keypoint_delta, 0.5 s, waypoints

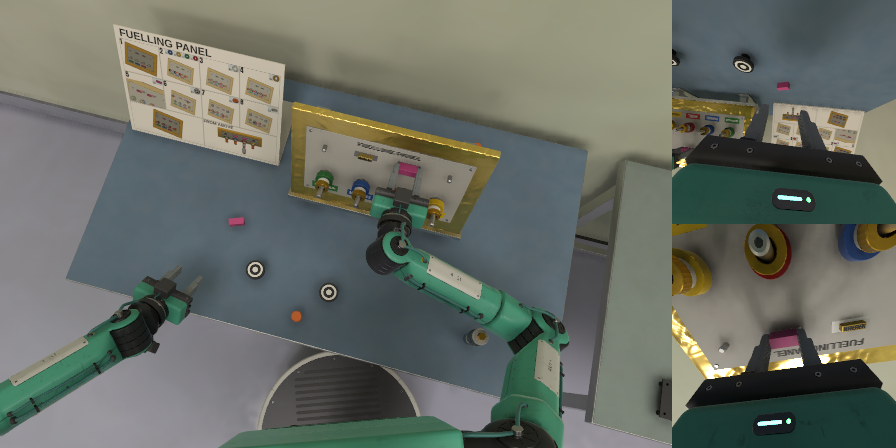R 153 1059 400, 25 31 92, -97 0 26, 38. L -336 1164 191, 30 71 64, -90 -1 43, 44. Base. Camera 1324, 0 97 26, 100 0 0

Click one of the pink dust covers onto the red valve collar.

R498500497513500496487500503 L500500500499500500499500500 B500500500
